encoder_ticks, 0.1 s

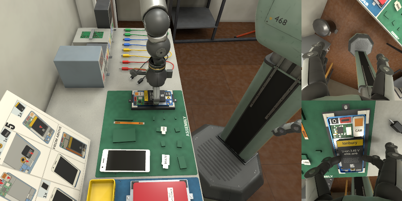R joints 101 50 -124 122 -64 -7 -80, 415 -251 31, 0 0 -100, -53 -85 0, 49, tips 0 -35 132, 23 87 141, 0 32 131, -23 89 140. L joints 140 49 -120 139 -73 27 -94, 366 222 255, 0 0 -100, 0 -100 0, 126, tips 0 76 145, 23 -74 147, 0 -74 147, -23 -74 147. Torso joints 745. Base. Camera 744 167 625, -38 -52 -76, -82 56 3
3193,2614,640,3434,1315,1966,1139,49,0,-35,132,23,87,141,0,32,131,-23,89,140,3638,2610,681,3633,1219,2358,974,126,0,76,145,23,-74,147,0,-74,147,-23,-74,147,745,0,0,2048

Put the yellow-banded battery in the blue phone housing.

3189,2615,638,3433,1318,1963,1137,34,0,-32,131,23,87,140,0,28,130,-23,94,136,3639,2610,681,3633,1219,2358,974,126,0,76,145,23,-74,147,0,-74,147,-23,-74,147,746,0,0,2048
